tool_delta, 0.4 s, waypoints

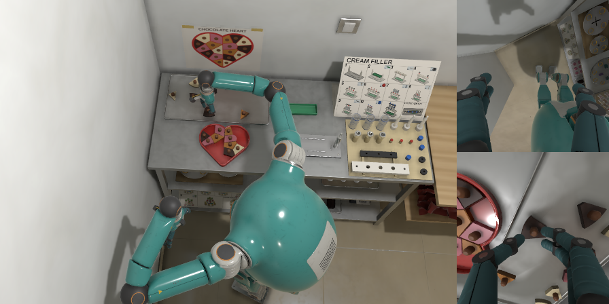R -91 1805 1112, 0 100 1, -46 -1 89, 26, tips 0 -22 145, 12 21 147, -12 21 147. L -187 1638 487, 0 100 0, 50 0 86, 126, tips 0 75 145, 12 -74 147, -12 -74 147. Base. Camera 2661, 0 90 44, 100 0 0

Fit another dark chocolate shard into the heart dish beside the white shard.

R500500520500500500487t500507500i500493500m500493500 L499500500500500500500 B501500500
